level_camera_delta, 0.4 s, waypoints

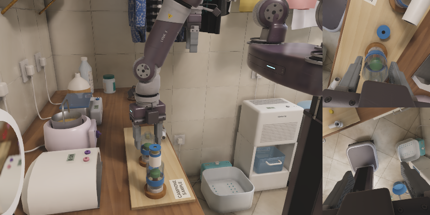R 119 116 965, 0 100 0, -3 0 100, 94. L -38 354 634, 0 100 0, -92 0 -40, 54. Camera 1236, 0 36 93, 100 -1 0

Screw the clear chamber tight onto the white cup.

R500500500 L500501500499515500483
